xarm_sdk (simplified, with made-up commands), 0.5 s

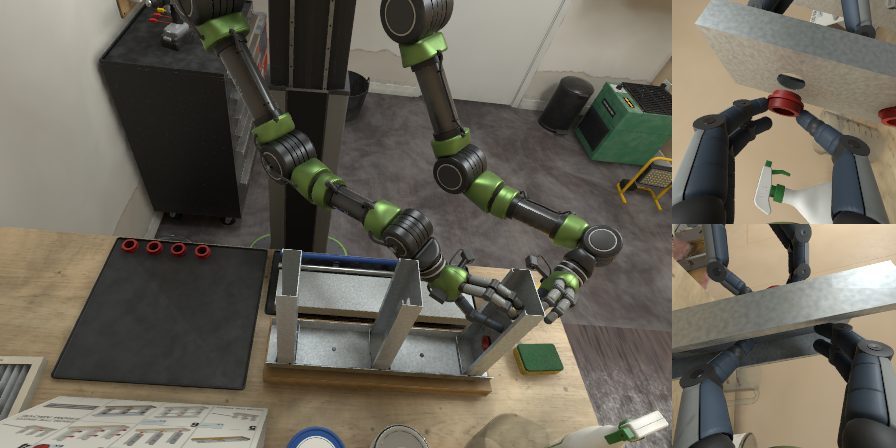R 655 373 1155, 64 77 2, 7 -9 99, 66, tips 0 -42 146, 12 41 147, -12 41 147. L 654 442 1151, 67 -73 16, 0 -21 -98, 27, tips 0 22 146, 12 -24 147, -12 -20 146. Base. Camera 984 -19 1801, -64 10 -76, 4 99 10
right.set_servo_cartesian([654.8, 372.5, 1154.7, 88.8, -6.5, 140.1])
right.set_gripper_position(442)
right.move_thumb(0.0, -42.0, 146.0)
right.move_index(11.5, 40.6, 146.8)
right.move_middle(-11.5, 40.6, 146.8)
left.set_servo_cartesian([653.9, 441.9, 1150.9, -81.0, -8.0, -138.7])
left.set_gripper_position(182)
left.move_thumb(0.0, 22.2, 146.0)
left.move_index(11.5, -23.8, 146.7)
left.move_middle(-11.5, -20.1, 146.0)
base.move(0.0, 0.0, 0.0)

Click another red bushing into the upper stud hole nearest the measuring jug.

right.set_servo_cartesian([654.7, 369.3, 1154.7, 88.8, -6.5, 140.1])
right.set_gripper_position(443)
right.move_thumb(0.0, -42.4, 146.0)
right.move_index(11.5, 40.3, 146.8)
right.move_middle(-11.5, 40.9, 146.8)
left.set_servo_cartesian([653.3, 439.2, 1151.6, -81.0, -8.0, -138.6])
left.set_gripper_position(76)
left.move_thumb(0.0, 16.5, 143.8)
left.move_index(11.5, -16.5, 144.7)
left.move_middle(-11.5, -18.6, 145.0)
